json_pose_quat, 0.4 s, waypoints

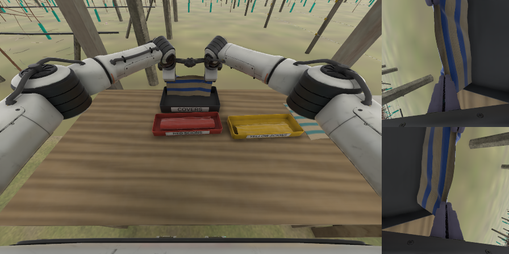R 794 -83 145, 71 0 -70, 70 0 71, 2. L 794 91 146, 71 0 -70, -70 0 -71, 2. Base. Head 0 49. Camera 148 0 474, 66 0 -75, 0 -100 0
{"right": {"position": [0.794, -0.083, 0.145], "rotation": [0.270, 0.652, 0.654, 0.273], "gripper": 0.002}, "left": {"position": [0.794, 0.091, 0.146], "rotation": [0.273, -0.652, 0.653, -0.272], "gripper": 0.002}, "base": [0.000, 0.000, 0.000], "head": [0.000, 0.851]}

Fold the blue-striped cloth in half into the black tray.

{"right": {"position": [0.824, -0.082, 0.151], "rotation": [0.315, 0.635, 0.631, 0.316], "gripper": 0.000}, "left": {"position": [0.824, 0.091, 0.151], "rotation": [0.317, -0.633, 0.632, -0.315], "gripper": 0.000}, "head": [0.002, 0.851]}
